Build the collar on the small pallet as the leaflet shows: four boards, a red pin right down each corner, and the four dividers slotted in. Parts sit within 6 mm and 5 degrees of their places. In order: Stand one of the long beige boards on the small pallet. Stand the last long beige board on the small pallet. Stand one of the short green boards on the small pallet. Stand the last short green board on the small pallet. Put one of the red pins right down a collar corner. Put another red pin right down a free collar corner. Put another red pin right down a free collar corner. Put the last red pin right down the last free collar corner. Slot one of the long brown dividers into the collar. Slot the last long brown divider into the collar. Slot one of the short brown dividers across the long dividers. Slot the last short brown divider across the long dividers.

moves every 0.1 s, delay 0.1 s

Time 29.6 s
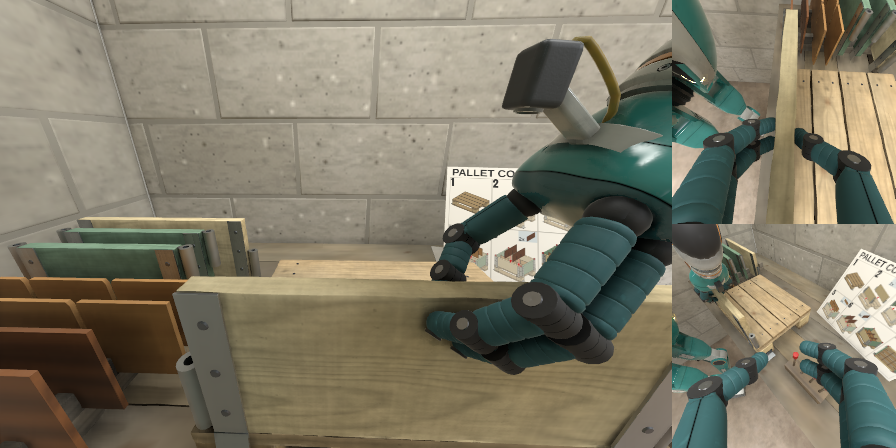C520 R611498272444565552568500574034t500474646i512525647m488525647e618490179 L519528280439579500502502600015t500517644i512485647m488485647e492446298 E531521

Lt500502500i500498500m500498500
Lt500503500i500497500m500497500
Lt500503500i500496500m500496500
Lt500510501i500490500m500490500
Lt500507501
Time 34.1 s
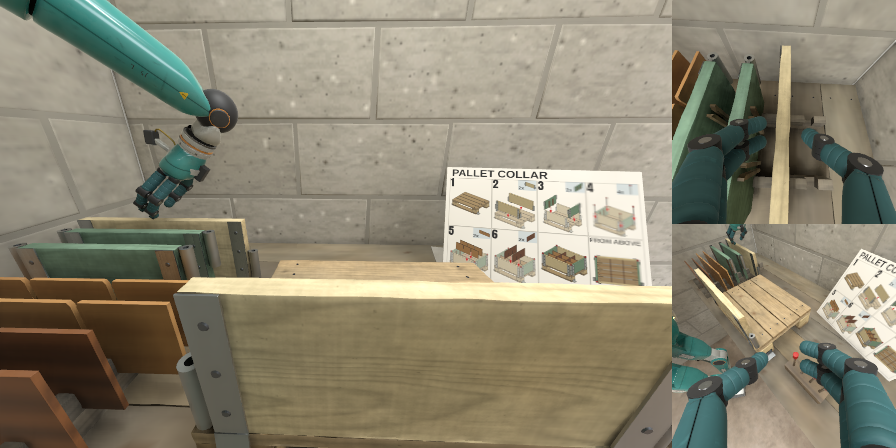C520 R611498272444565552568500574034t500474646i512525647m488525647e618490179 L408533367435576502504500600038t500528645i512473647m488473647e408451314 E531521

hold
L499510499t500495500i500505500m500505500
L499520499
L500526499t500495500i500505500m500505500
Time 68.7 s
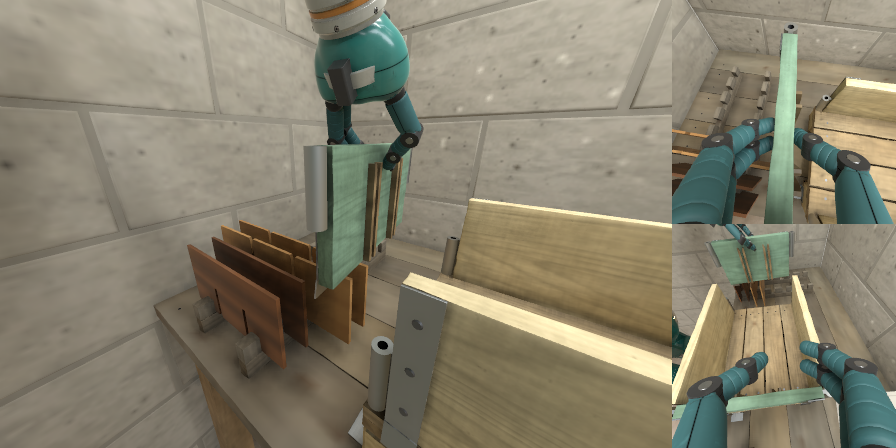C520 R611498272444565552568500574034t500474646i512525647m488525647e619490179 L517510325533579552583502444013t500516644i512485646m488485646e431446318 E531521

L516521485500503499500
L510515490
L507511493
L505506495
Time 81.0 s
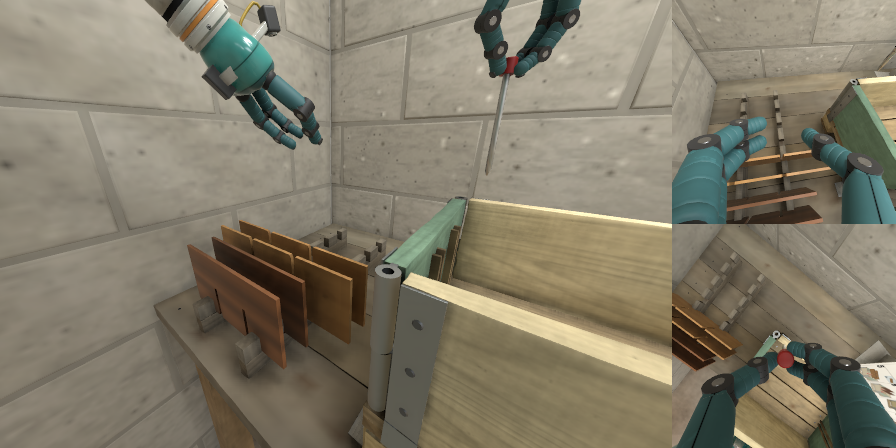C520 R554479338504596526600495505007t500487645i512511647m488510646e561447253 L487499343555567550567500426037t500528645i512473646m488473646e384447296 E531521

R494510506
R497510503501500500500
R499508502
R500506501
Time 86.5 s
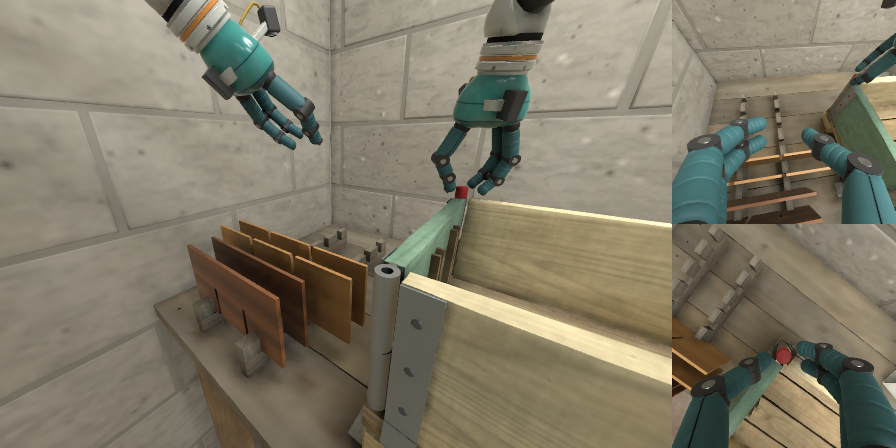C520 R553515340503596528600495504034t500476645i512524647m488530647e573467252 L487499343555567550567500426037t500528645i512473646m488473646e384447296 E531521

R517478473502498501500e537498480
R524491462503496501500m500496500e550505469
R528497457503496501500m500498500e551508462
R529500455502496501500
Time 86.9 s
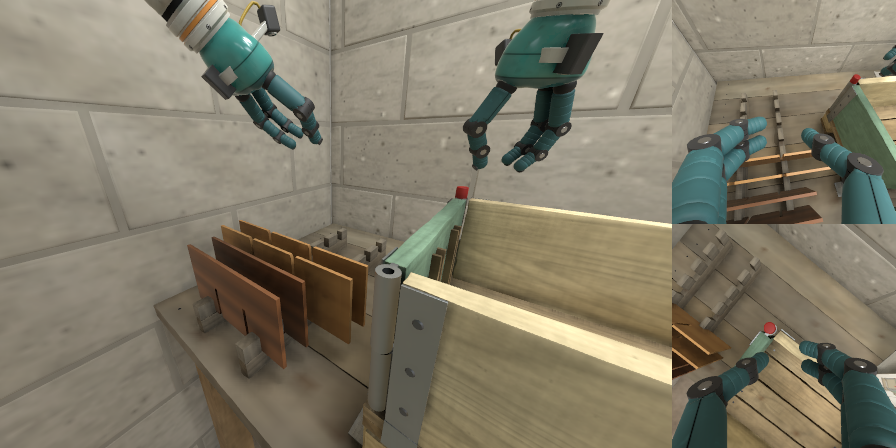C520 R561507327501595532600496508034t500475645i512525647m488526647e592468240 L487499343555567550567500426037t500528645i512473646m488473646e384447296 E531521

R528501456502496502500
R528500456502496502500
R528501455502496501500
R528501456502496501500
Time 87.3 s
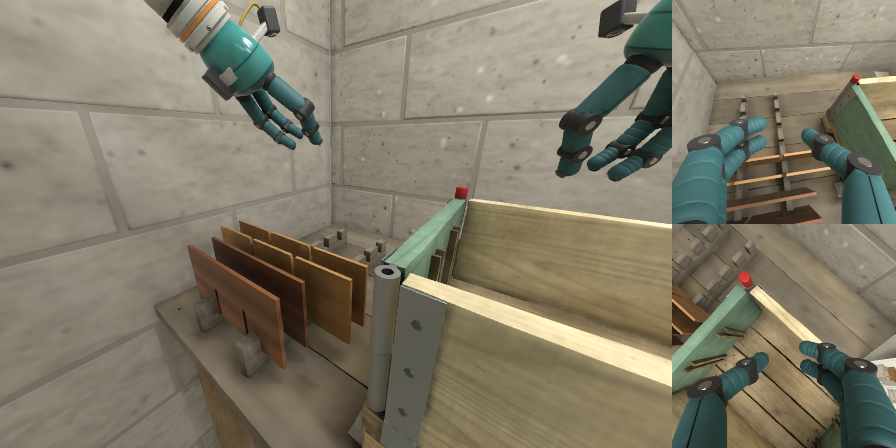C520 R573507307498593536599497513033t500475645i512525647m488526647e609471219 L487499343555567550567500426037t500528645i512473646m488473646e384447296 E531521

R528500456502496502500
R529500456502496502500
R528501456502496501500
R528500457502496501500
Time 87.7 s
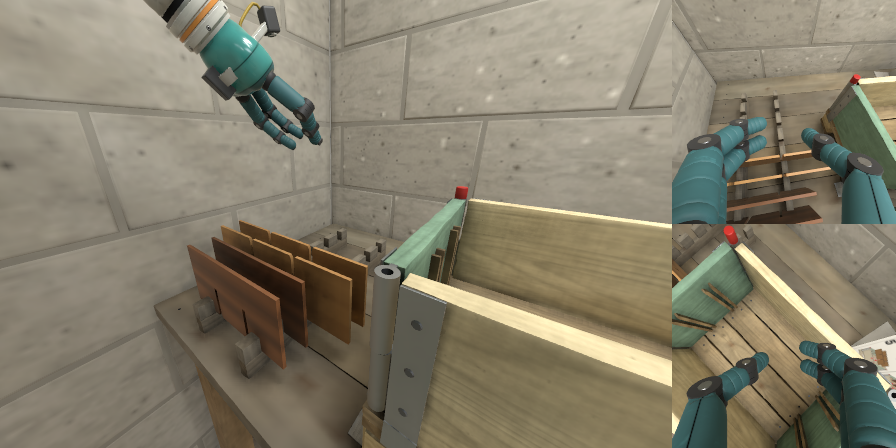C520 R585507288494592539598498519033t500475645i512525647m488526647e618471196 L487499343555567550567500426037t500528645i512473646m488473646e384447296 E531521

R528500456503496502500
R528500456503496502500
R528500456502495501500
R528500457502495501500
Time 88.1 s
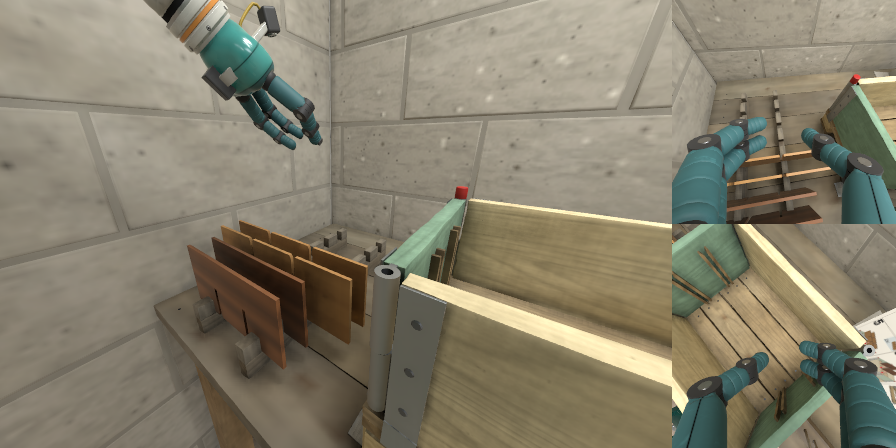C520 R597507268490590543597499525033t500475645i512525647m488525647e619467169 L487499343555567550567500426037t500528645i512473646m488473646e384447296 E531521

R528501457503496501500
R528501456503496502500
R528500456502496502500
R529500456502496501500
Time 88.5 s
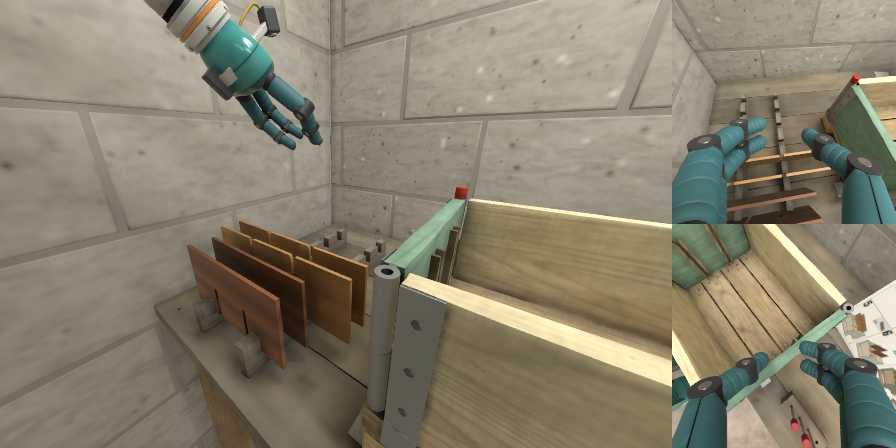C520 R609507249485588546595500531033t500475645i512525647m488525647e610451146 L487499343555567550567500426037t500528645i512473646m488473646e384447296 E531521

R529503457502496500500
R528507458501497500500e476471483
R527514460499497500500
R526521462497498499500
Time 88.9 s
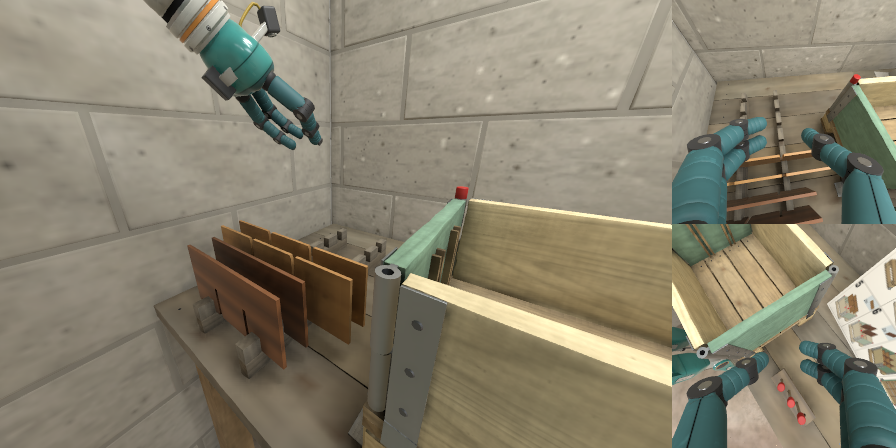C520 R621509230482587547593500536033t500475645i512525647m488525647e599438138 L487499343555567550567500426037t500528645i512473646m488473646e384447296 E531521

R524529464494499497500
R522533468492499497500
R520536472492499497500
R518538475493500497500
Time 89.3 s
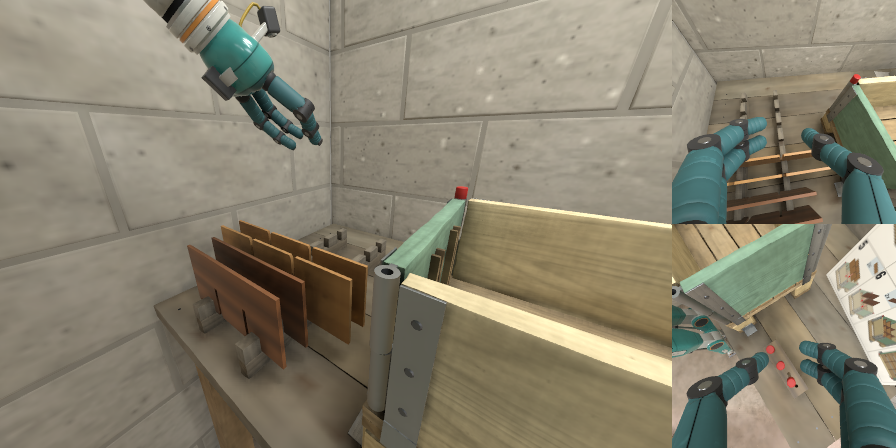C520 R631522214484591539593500538033t500475645i512525647m488525647e600439138 L487499343555567550567500426037t500528645i512473646m488473646e384447296 E531521

R513535482494500497500
R508531489496500498500
R504522494
R502514497499500499500
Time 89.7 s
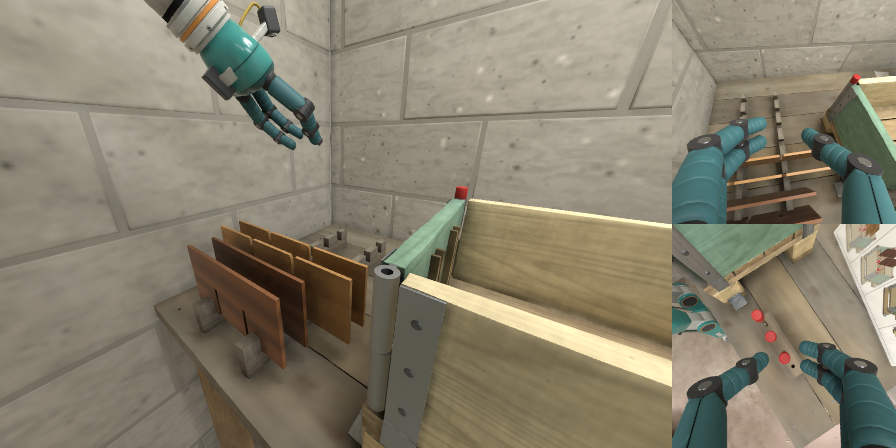C520 R636537207487594532593500538033t500475645i512525647m488525647e603444139 L487499343555567550567500426037t500528645i512473646m488473646e384447296 E531521

R500508498
R500504499
R500501500
hold
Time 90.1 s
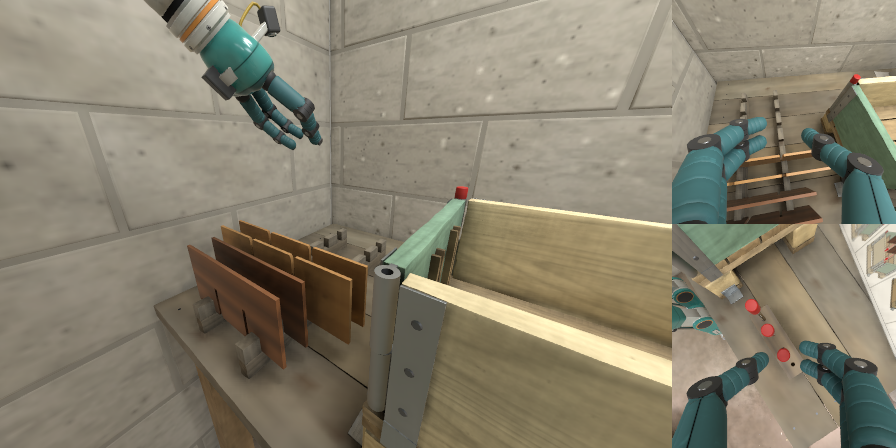C520 R636540206488594532593500538033t500475645i512525647m488525647e604445139 L487499343555567550567500426037t500528645i512473646m488473646e384447296 E531521

hold
R499507500t500504501i500495500m500495500
R499514499499500500500
R499518499t500504500i500495500m500495500
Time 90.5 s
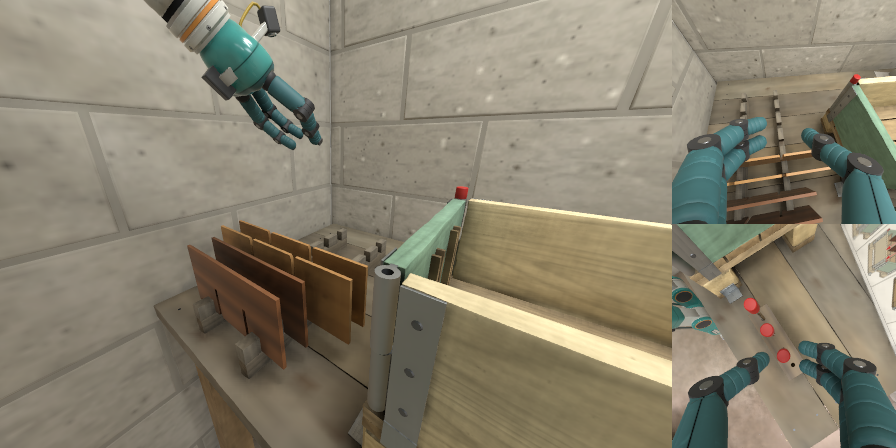C520 R636543206488594531593500538028t500477646i512522647m488522647e605446140 L487499343555567550567500426037t500528645i512473646m488473646e384447296 E531521

R499518500t500506500i500495500m500495500
R499513500t500506500i500495500m500495500
R500506500t500505500i500495500m500495500
Rt500506500i500494500m500495500
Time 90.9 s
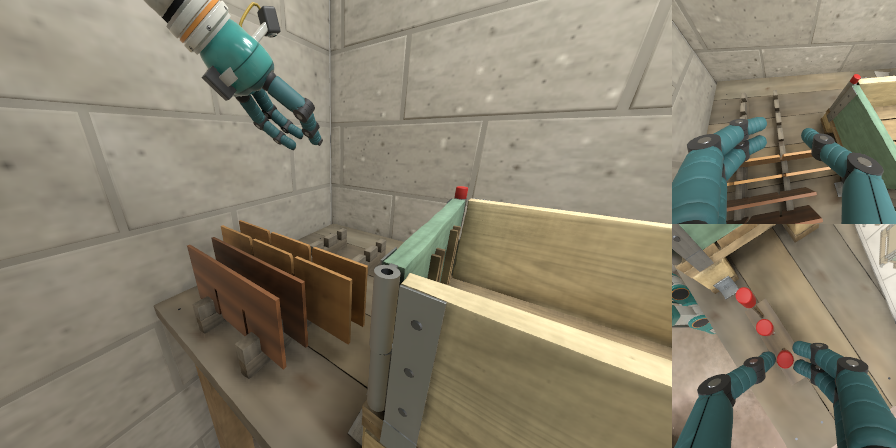C520 R636548206487594531593500538016t500484646i512516647m488517647e607449141 L487499343555567550567500426037t500528645i512473646m488473646e384447296 E531521

R500501499t500506500i500494500m500495500
Rt500506500i500494500m500495500
Rt500503499i500497499m500497499
Rt500509496i500493497m500493497
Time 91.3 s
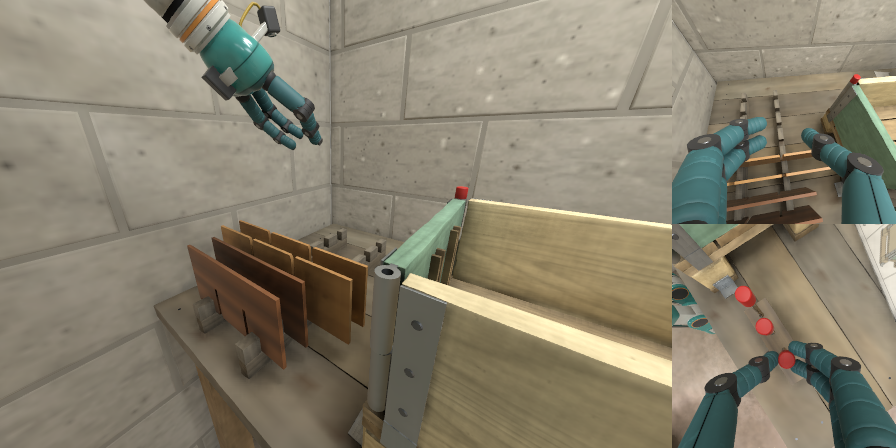C520 R636549206488594531593500538010t500487647i512513648m488514647e607449140 L487499343555567550567500426037t500528645i512473646m488473646e384447296 E531521

Rt500515492i500488494m500489495
Rt500516492i500487494m500488495
R500499501t500517492m500487495
R500492500i500487495
R501483500
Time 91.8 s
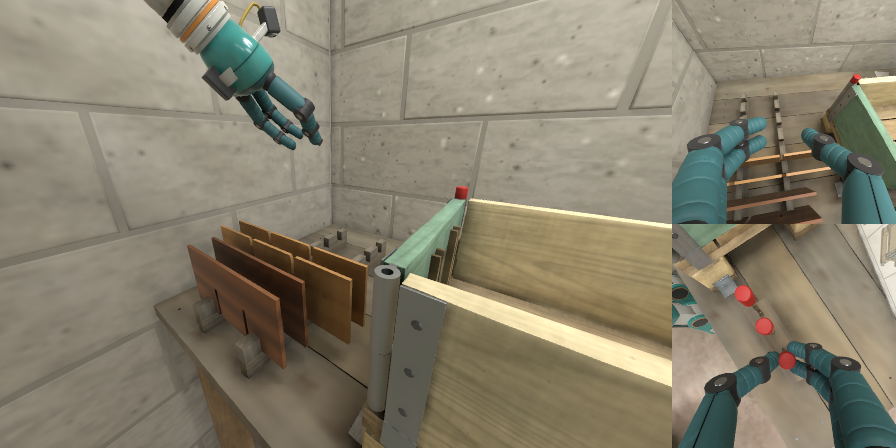C520 R636548206487594531593500538007t500488645i512512647m488513646e606448140 L487499343555567550567500426037t500528645i512473646m488473646e384447296 E531521

R500473500
R500466501
R503460504
R506456510
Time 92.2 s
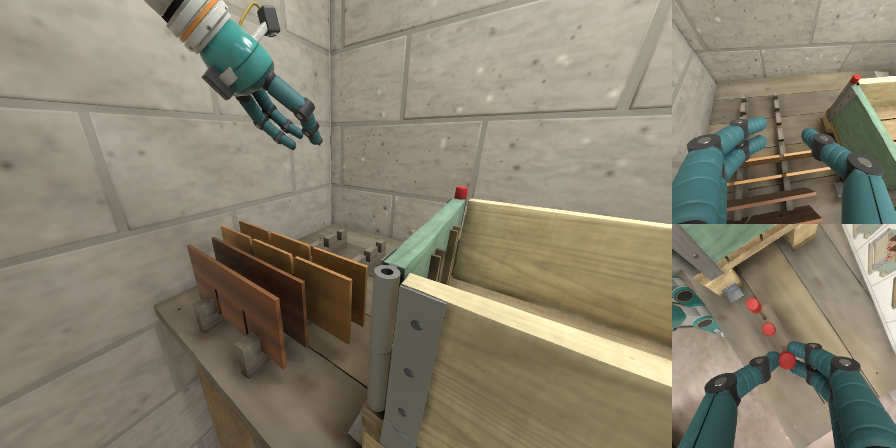C520 R636536206488594531593500538007t500488645i512511647m488513646e602442139 L487499343555567550567500426037t500528645i512473646m488473646e384447296 E531521

R511456519
R514457527
R512459531
R507459533
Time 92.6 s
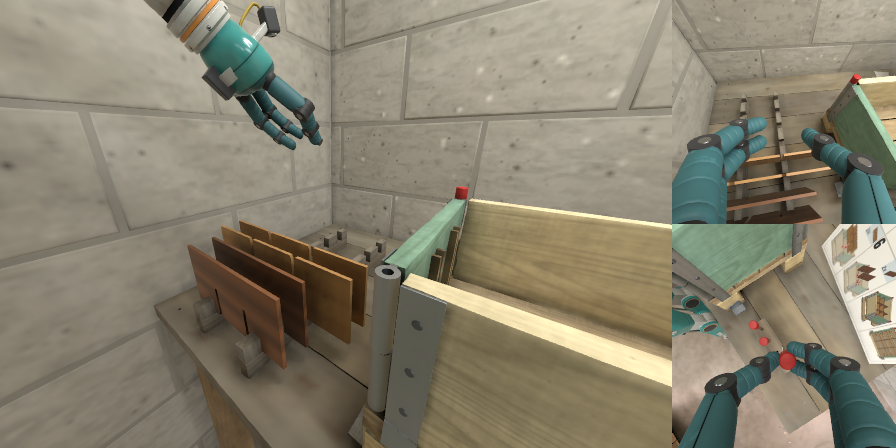C520 R641516215488594531593500538007t500488645i512511647m488513647e605445141 L487499343555567550567500426037t500528645i512473646m488473646e384447296 E531521

R498460534500499500500
R489461534500498500500
R483462534500497499500
R481463534499497499500
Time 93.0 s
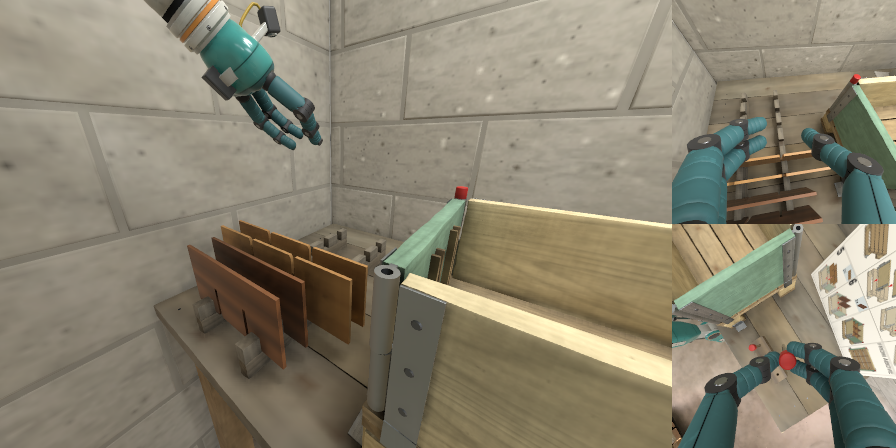C520 R639499230487594530592500540007t500488645i512511647m488513647e612454149 L487499343555567550567500426037t500528645i512473646m488473646e384447296 E531521

R479464534e514513534
R477466534500498499500e511506536
R470471532500497499500e508502534
R462477528499497499500
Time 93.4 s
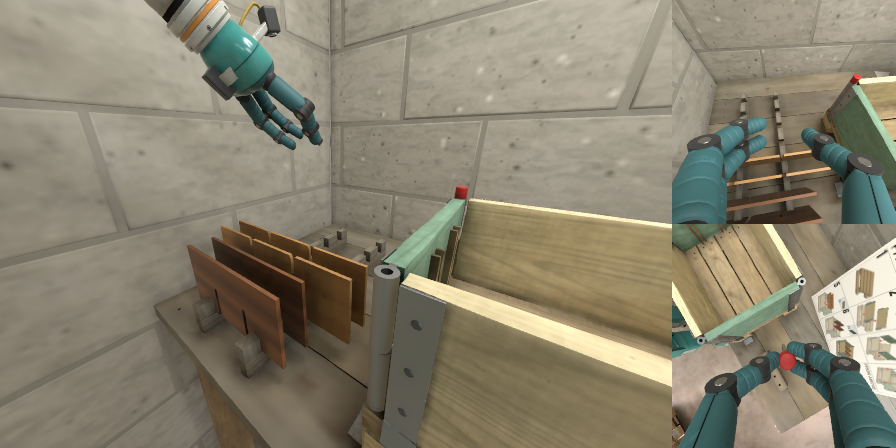C520 R630483245488595529590498543007t500488645i512511647m488513647e617457164 L487499343555567550567500426037t500528645i512473646m488473646e384447296 E531521

R455486523499497499500
R451494518500497500500
R449499515500498500500
R448499515500498500500
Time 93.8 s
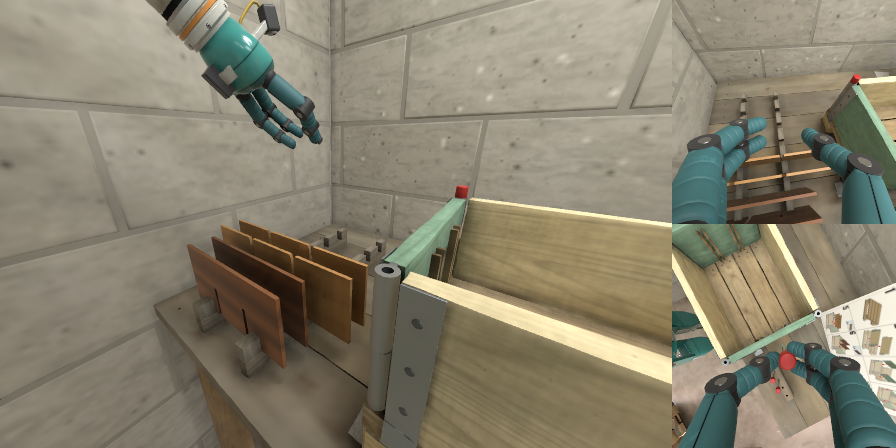C520 R610478255488595528589498546007t500488645i512511647m488513647e619458174 L487499343555567550567500426037t500528645i512473646m488473646e384447296 E531521

R448500515500497500500
R449500515500497500500
R449500514500497500500
R448500514500497500500
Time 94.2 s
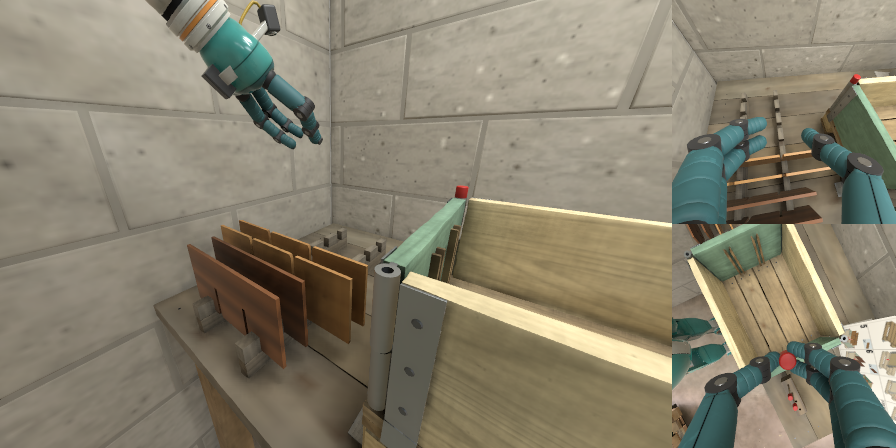C520 R587478262488595527587497550007t500488645i512511647m488513647e618458187 L487499343555567550567500426037t500528645i512473646m488473646e384447296 E531521

R448500515499498499500
R449500515499498499500e489492540
R448500514500497500500
R449499514500497500500
